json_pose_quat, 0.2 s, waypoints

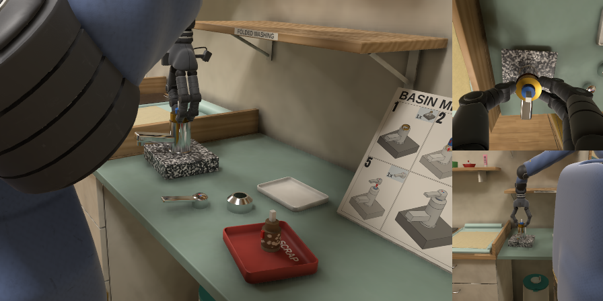R 631 291 151, -1 1 -100, -28 -96 0, 39, tips 0 -32 176, 15 29 178, -15 31 178. Camera -49 -581 439, 66 67 -34, 72 -69 3
{"arm": {"position": [0.631, 0.291, 0.151], "rotation": [0.003, -0.990, 0.141, 0.004], "gripper": 0.039, "thumb": [0.000, -0.032, 0.176], "index": [0.015, 0.029, 0.178], "middle": [-0.015, 0.031, 0.178]}}

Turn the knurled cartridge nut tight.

{"arm": {"position": [0.632, 0.291, 0.152], "rotation": [0.001, -0.930, 0.368, 0.006], "gripper": 0.025, "thumb": [0.000, -0.007, 0.167], "index": [0.015, 0.011, 0.172], "middle": [-0.015, 0.009, 0.171]}}
